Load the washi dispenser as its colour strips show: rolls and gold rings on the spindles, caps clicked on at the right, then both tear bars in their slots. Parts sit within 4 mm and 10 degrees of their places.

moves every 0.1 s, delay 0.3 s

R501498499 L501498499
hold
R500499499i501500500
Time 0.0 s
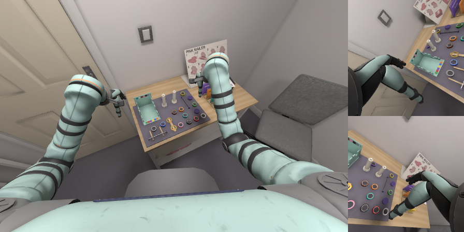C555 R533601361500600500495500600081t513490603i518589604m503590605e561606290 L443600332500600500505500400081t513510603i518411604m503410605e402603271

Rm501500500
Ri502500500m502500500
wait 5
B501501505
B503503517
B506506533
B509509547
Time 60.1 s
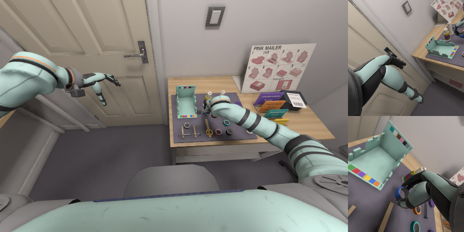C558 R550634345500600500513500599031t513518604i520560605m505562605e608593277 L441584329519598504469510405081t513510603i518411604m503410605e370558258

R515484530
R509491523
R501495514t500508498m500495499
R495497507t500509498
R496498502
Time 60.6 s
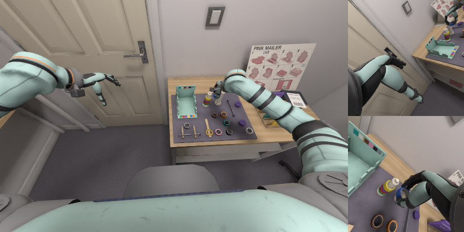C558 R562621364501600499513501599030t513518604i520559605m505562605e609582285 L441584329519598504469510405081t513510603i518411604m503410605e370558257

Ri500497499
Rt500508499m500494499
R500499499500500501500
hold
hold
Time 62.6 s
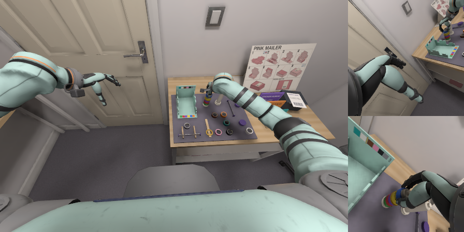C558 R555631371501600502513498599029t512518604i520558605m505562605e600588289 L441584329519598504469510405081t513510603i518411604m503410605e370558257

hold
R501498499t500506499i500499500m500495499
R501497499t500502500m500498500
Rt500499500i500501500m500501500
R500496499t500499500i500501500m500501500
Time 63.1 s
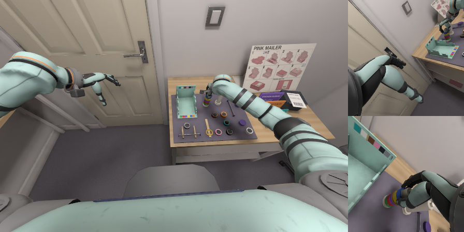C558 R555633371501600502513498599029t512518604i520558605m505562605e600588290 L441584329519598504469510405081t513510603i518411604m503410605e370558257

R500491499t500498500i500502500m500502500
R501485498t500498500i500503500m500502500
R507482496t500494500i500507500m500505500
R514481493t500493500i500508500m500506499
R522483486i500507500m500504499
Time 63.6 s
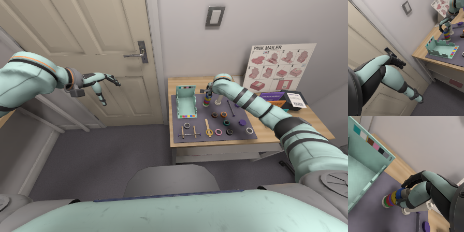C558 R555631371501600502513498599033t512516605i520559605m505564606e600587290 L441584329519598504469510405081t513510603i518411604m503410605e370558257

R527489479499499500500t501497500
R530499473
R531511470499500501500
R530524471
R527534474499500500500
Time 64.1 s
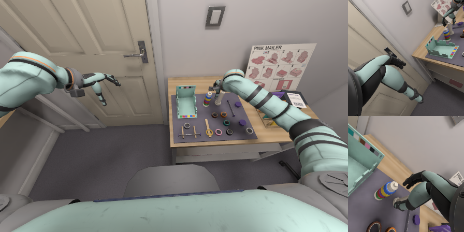C558 R563622365501600502512498599047t512509605i520569605m505570605e610583284 L441584329519598504469510405081t513510603i518411604m503410605e370558257

R521536480
R515534486
R508526492
R503517496
R500509498
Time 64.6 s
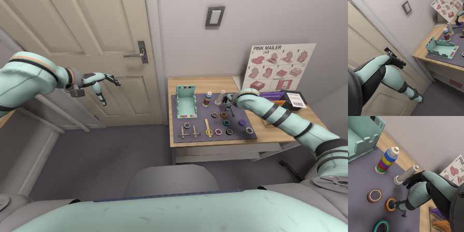C558 R578637351500600501512499599048t513509605i520569605m505570605e620584268 L441584329519598504469510405081t513510603i518411604m503410605e370558258

hold
hold
hold
hold
hold
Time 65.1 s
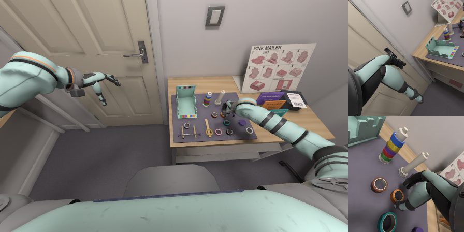C558 R580646349500600501512499599048t513509605i520569605m505570605e619587265 L441584329519598504469510405081t513510603i518411604m503410605e370558258

R501505499
R501512499499501500500e497503502
R500512499
R500509499
hold
R500500499
hold
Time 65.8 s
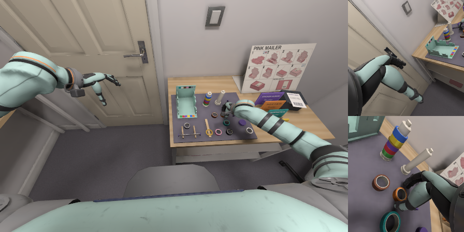C558 R580650349500600500513500599048t513509605i520569605m505570605e618588266 L441584329519598504469510405081t513510603i518411604m503410605e370558258

hold
Rt500504500i500497500m500497500
R500499500t500509500i500491500m500492500
Rt500502500i500497501m500497501
R500498499t500506499i499498500m500498500
R500497499t500501500i500498500m500498500
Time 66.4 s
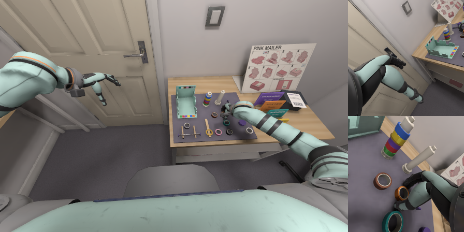C558 R580652349500600500513500599045t513511605i520568605m505568605e618589265 L441584329519598504469510405081t513510603i518411604m503410605e370558258

Rt500504500i500494500m500495500
R500497499t500504500i500495500
R500496499t499500500i500499500
R499489500t500505499i500499499m500499499
R496480503t501509498i499497499m500497498
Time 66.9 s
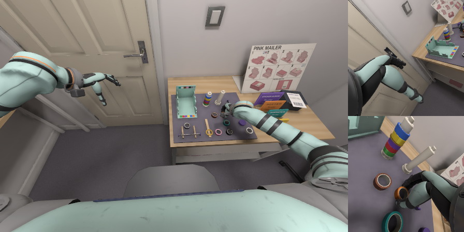C558 R580651349500600500513500599033t513516605i520561606m505562606e618589265 L441584329519598504469510405081t513510603i518411604m503410605e370558258

R492472507t501512498i499496499m500496498
R488465511i499495499
R485461516i500494499m500495499
R483460519
R482464522
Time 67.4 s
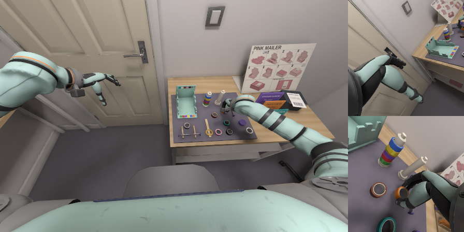C558 R578642351500600500513500599031t513518604i520561605m505562605e618587268 L441584329519598504469510405081t513510603i518411604m503410605e370558258

R480469524
R480476522
R482484518
R485491512
R489495506
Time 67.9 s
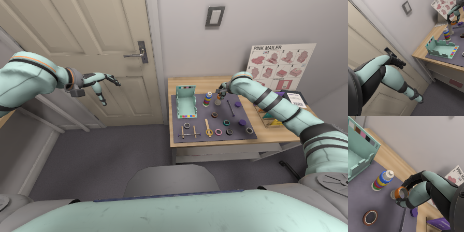C558 R568623363500600499513501599030t513518604i521560605m505562605e613582281 L441584329519598504469510405081t513510603i518411604m503410605e370558258

R494497501501499500500
hold
R500499499
hold
hold
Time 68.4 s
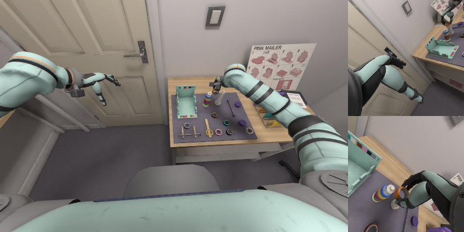C558 R562620368500600500512500599030t513518604i521560605m505562605e607581288 L441584329519598504469510405081t513510603i518411604m503410605e370558257

R493500502
R486501504
R486503503
R489505502
R494505501
R498506500
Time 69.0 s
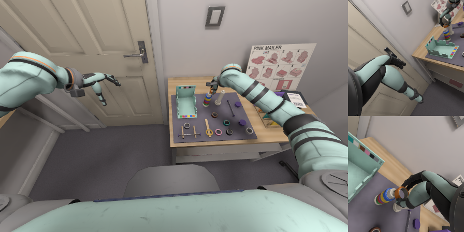C558 R558621370500600500512500599030t513518604i521560605m505562605e604582290 L441584329519598504469510405081t513510603i518411604m503410605e370558257

R500507499
R501508499
R501508499
R500508498
hold
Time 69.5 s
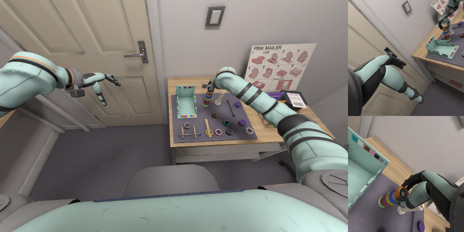C558 R556625371500600500512500599030t513518604i521560605m505562605e602584291 L441584329519598504469510405081t513510603i518411604m503410605e370558257

R501500499
hold
hold
R500498499t501508498i499496499m500496499
R500497499t500503500i500499500m500499500
Rt500499500i500501500m500501500
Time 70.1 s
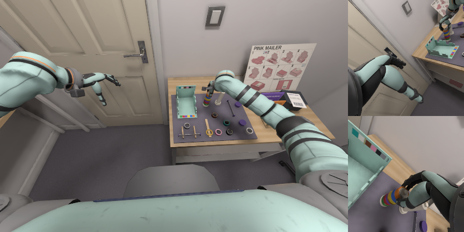C558 R556628371500600500512500599030t513518604i521560605m505562605e601586290 L441584329519598504469510405081t513510603i518411604m503410605e370558257

R500496499t500499500i500501500
R500491499t500498500i500502500m500502500
R502487499t500498500i500503500m500503500
R506488497500501502500t500494500i500506500m500506500
R511492493501502503500t500494500i500506500
R520496483502503506500i500505500e524496481
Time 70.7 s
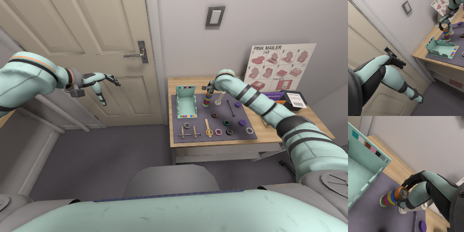C558 R556626371500600500512500599034t513516604i521562605m505563605e601585290 L441584329519598504469510405081t513510603i518411604m503410605e370558257

R529499474502504510500
R531504466502504512500
R529510460503505513500
R525517458503505514500
R523521460502505513500
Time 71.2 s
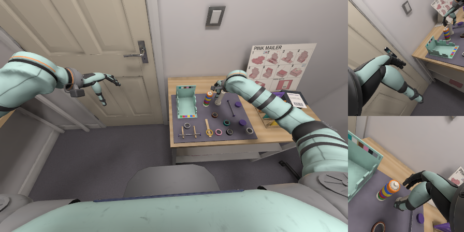C558 R564623364491600503517499599047t513510604i521569605m505569605e612583281 L441584329519598504469510405081t513510603i518411604m503410605e370558257

R521525463502505512500
R519528466502504511500i499500500
R516525473502503508500
R511520480501503506500
R506517489
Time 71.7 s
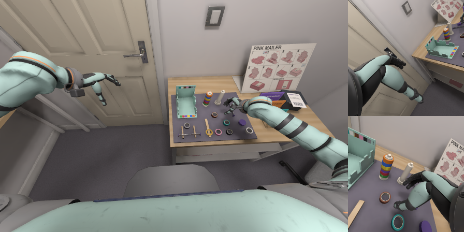C558 R576633343467594510526499596047t513509604i521569605m505569605e626583254 L441583329519598504469510405081t513510603i518411604m503410605e370558258

R501513496500500501500
R499507498
hold
hold
hold
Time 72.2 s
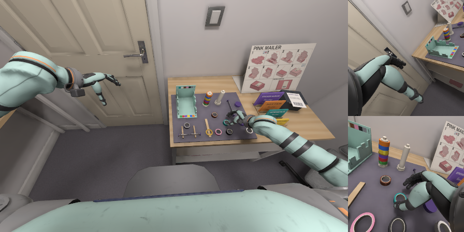C558 R581645334458590513530500595048t513509604i520569605m505569605e626586243 L441583329519598504469510405081t513510603i518411604m503410605e370558258

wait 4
R500498500
hold
hold
hold
R500505499
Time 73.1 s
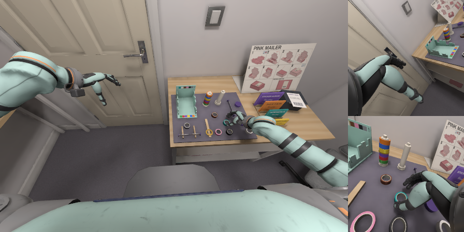C558 R581645334458590513530500595048t513509604i520569605m505569605e626586242 L441584329519598504469510405081t513510603i518411604m503410605e370558258

R500512499
R501512500
R500509499
R500504499
R500500499
hold
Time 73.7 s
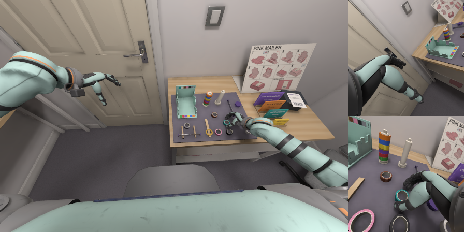C558 R581650334458590513530500595048t513509604i520569605m505569605e624589242 L441584329519598504469510405081t513510603i518411604m503410605e370558258

hold
R500499499t500506500i500494500m500495500
Rt500511500i500489500m500489500
Rt500504500i500499500m500498500
R500498499i500499500m500499500
Ri500496500m501500500
R500497500t500503500i500497500m500497500
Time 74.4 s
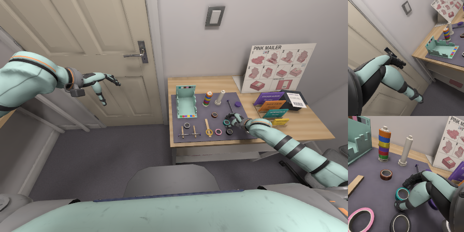C558 R581651334458590513530500595038t513514605i520564605m505565605e624590242 L441584329519598504469510405081t513510603i518411604m503410605e370558258

Rt501508499i500496500m500495499
R500496500t500501500i500497500m500496500
R500489502t500502500i500498500m500498500
R501480507t500506499i500496499m500497499
R503471517t501512498i500495499m500496498
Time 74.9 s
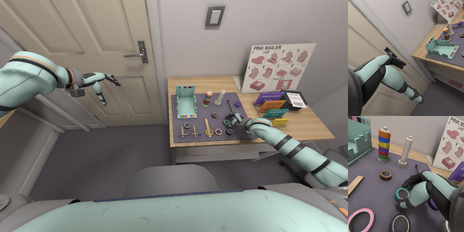C558 R581651334458590513530500595033t513516605i520561605m505562605e624590242 L441584329519598504469510405081t513510603i518411604m503410605e370558258

R505465528
R506465537t501512498i499495499m500494499
R506466541t500510498m500492498
R506465542m500491498
R505467539
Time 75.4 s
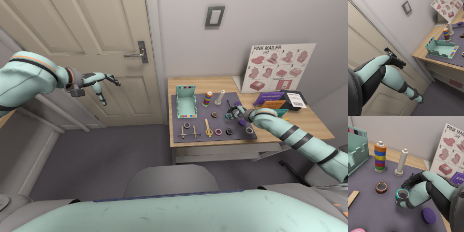C558 R583639342458590513530500595029t513518604i520557605m505562605e627583250 L441583329519598504469510405081t513510603i518411604m503410605e370558258

R502473534
R498480527
R494488518
R492494510
R494497504
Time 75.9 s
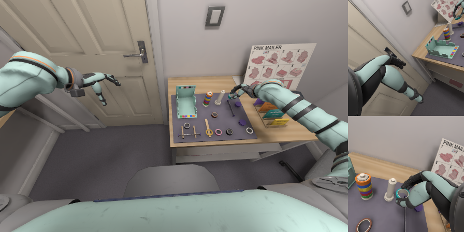C558 R586622364458590512530500596028t513519604i520556605m505562606e624576267 L441584329519598504469510405081t513510603i518411604m503410605e370558258

hold
hold
hold
hold
hold
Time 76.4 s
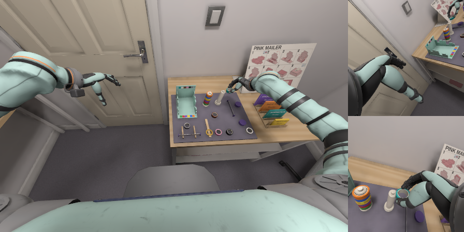C558 R583620370459590513530500595028t513519604i520556605m505562606e622576273 L441584329519598504469510405081t513510603i518411604m503410605e370558257

R496499501504500503500
R492500502507500506500
R489500503509500507500
R489502503509500507500
R492504502507500505500
R494507501505500503500t499510498i500498500
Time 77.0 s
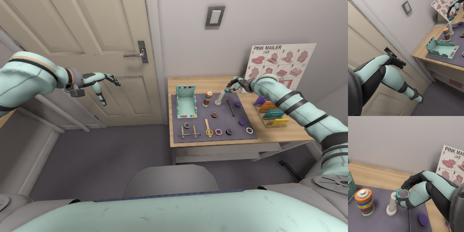C558 R581620371453586519530495595028t513519604i520556605m505562606e621578271 L441584329519598504469510405081t513510603i518411604m503410605e370558257

R497508500
R499509499501501501500
R500515499
R500523499500500500500
R500529499
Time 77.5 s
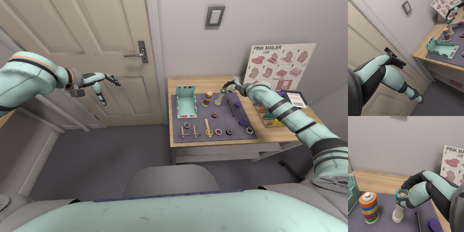C558 R577624373448581527530488594028t513519604i520556605m505562606e619585269 L441584329519598504469510405081t513510603i518411604m503410605e370558258

R500533499
R500530499
R500525499
R500519499
R500513498
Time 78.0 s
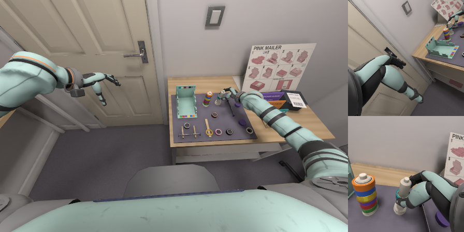C558 R577639373447581527531488594028t513519604i520556605m505562606e614591270 L441584329519598504469510405081t513510603i518411604m503410605e370558258

R500505499
hold
R500499499
hold
hold
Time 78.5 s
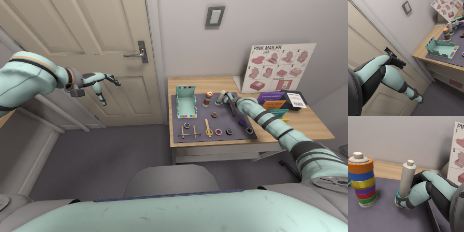C558 R577647373447581527531488594028t513519604i520556605m505562606e611594270 L441584329519598504469510405081t513510603i518411604m503410605e370558258

hold
R500498499t500505499i500499500m500495499
R500497499t500501500i500499500m500499500
Rt500499500i500501500m500501500
R500496499t500499500i500502500m500502500
R500491499t500498500i500503500m500502500
R501487499t500497500i500503500m500503500
R505488496499500499500t500492500i500511500m500507499
R511492491499499499500t500493500m500505499
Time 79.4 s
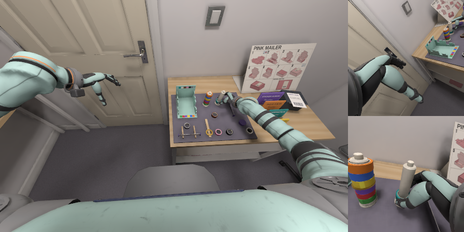C558 R577646373448581527531488594031t512517604i520557605m505564606e611594270 L441584329519598504469510405081t513510603i518411604m503410605e370558258

R522495483498498497500
R530497474496498496500
R531498464496498495500
R528497458496498495500
R526496455495498495500
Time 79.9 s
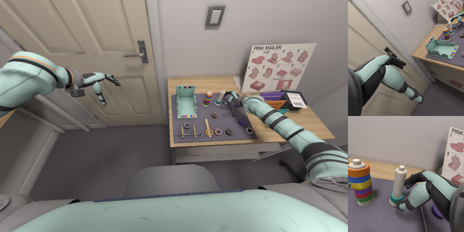C558 R583642369450583525529489595047t512509604i520568605m505570605e617589267 L441584329519598504469510405081t513510603i518411604m503410605e370558257

R524497454495498495500
R523497454496497495500
R523496454495497494500
R522497456495498495500
R519499460496498496500
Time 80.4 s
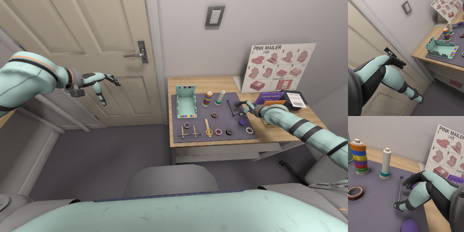C558 R598641346457589516525495597048t512509604i520569605m505570605e630576251 L441583329519598504469510405081t513510603i518411604m503410605e370558258

R515502468
R509505477499499499500
R505508487
R501509495
R500505498
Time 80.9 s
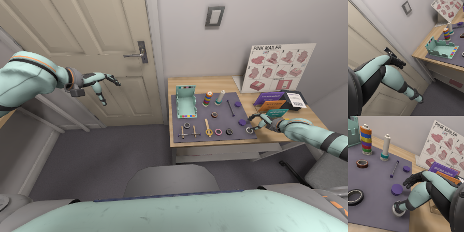C558 R610642324464593508521499598048t512509604i520569605m505570605e635560239 L441583329519598504469510405081t513510603i518411604m503410605e370558258

hold
hold
hold
R499499499
hold
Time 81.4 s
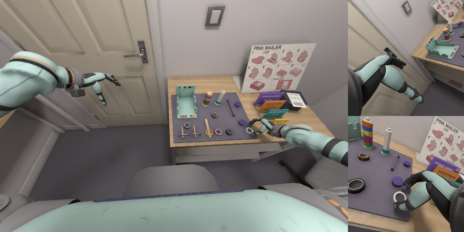C558 R611645320465593508521500598048t512509604i520569605m505570605e635561237 L441584329519598504469509405081t513510603i518411604m503410605e370558258

hold
hold
R500498499e499507493
Re496520484
Re492531479
Re488537477
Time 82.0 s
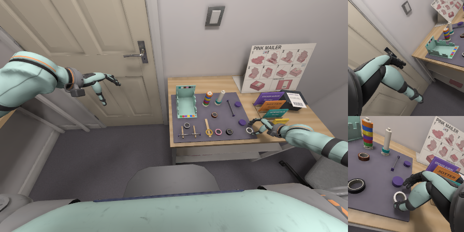C558 R611645320465593508521500598048t512509604i520569605m505570605e635561237 L441584329519598504469509405081t513510603i518411604m503410605e370558258

Re483543477
Re477547480
Re472548484
Re467548489
Re464546495
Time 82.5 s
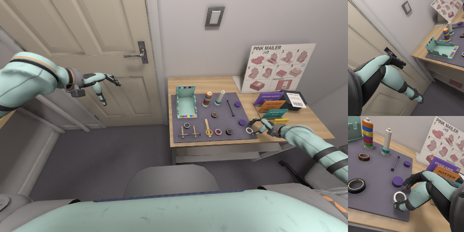C558 R611645321464593507521500598048t512509604i520569605m505570605e630578227 L441584329519598504469510405081t513510603i518411604m503410605e370558258

R499499499e474530499
Re490511500
hold
hold
R500506499
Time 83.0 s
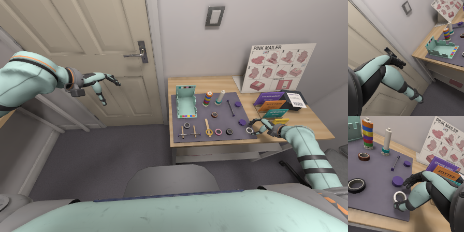C558 R611645320465593508521500598048t512509604i520569605m505570605e614601222 L441584329519598504469510405081t513510603i518411604m503410605e370558258

R500512499
R499512499499501500500
R499509499
R500504499
hold
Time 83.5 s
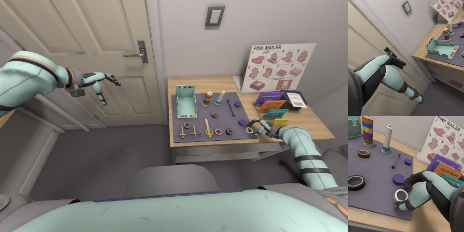C558 R611649320465593508521500598048t512509604i520569605m505570605e612602222 L441583329519598504469510405081t513510603i518411604m503410605e370558258

hold
R500499499t500504500i500497500m500497500
Rt500509500i500492500m500492500
Rt500502500i500498500m500496500
Rt501506500i500498500m500498500
R500497499t500501500i500498500m500498500
Rt500504500i500495500m500495500
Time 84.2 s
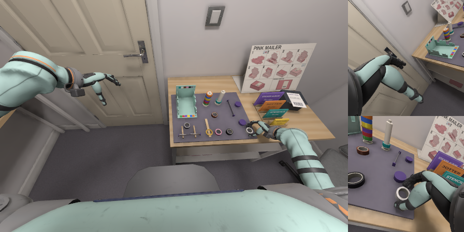C558 R611651320465593507522501598042t512512604i520566605m505567605e611603223 L441583329519598504469510405081t513510603i518411604m503410605e370558258

R500497499t500504500i500495500
R500496500t500501500i500496500m500498500
R499490502t500504499i500499499
R497484505t501508498i499498499m500497499
R493480514t501512497i499497499m500496498
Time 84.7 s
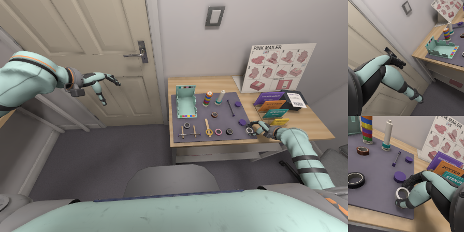C558 R611651320465593507522501598033t513516605i520561605m505562605e611603222 L441583329519598504469510405081t513510603i518411604m503410605e370558258

R489476525t501510498m500495498
R485475533t500510498i499495499m500494498e502501532
R483475538t500509499
R482475540
R482475539501500500500
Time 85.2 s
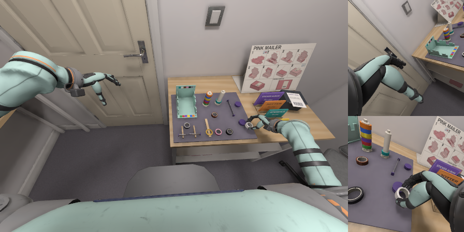C558 R608643327465593507522501598031t513518604i520561605m505562605e614601228 L441583329519598504469510405081t513510603i518411604m503410605e370558258

R482475538
R481475538
R478477538
R476480536e485496541
R477483530e484497535
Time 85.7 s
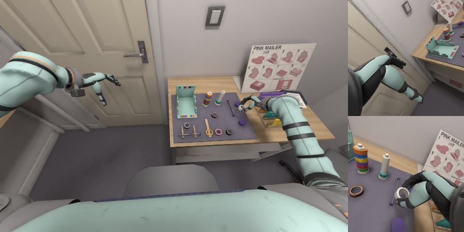C558 R599630349465593507522501598031t513518604i520560605m505562605e614600250 L441584329519598504469509405081t513510603i518411604m503410605e370558258

R480487524e486496528
R485491515
R487495507
R493498503
hold
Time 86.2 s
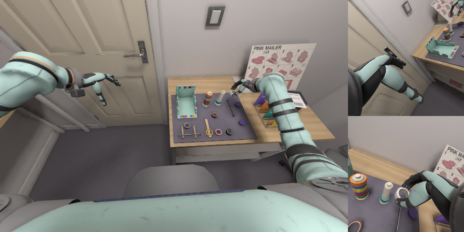C558 R587621368465593507522501598031t513518604i520560605m505562605e608597271 L441584329519598504469509405081t513510603i518411604m503410605e370558257

hold
hold
R500498498
hold
hold
hold
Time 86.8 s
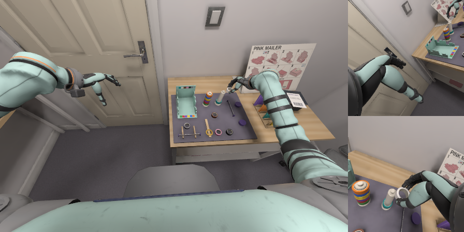C558 R583620371465593508522500598031t513518604i520560605m505562605e606597274 L441584329519598504469510405081t513510603i518411604m503410605e370558258

hold
R491499503501500496500
R483501505501500493500
R484503505501500494500
R488504504501500496500
R494506501
R499507499
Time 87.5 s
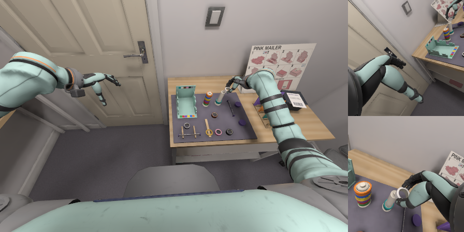C558 R580620372470595508522498598031t513518604i520560605m505562605e604598275 L441584329519598504469510405081t513510603i518411604m503410605e370558258

R501511499
R500516499
R500523499t499510498i500496500
R500528499
R500526499
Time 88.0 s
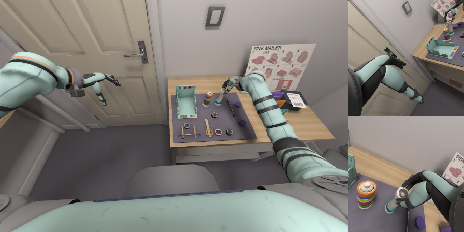C558 R577625373473596509522497598031t513518604i520560605m505562605e601600276 L441584329519598504469510405081t513510603i518411604m503410605e370558258

R500522498
R500516498
R500511499
R500505499
hold
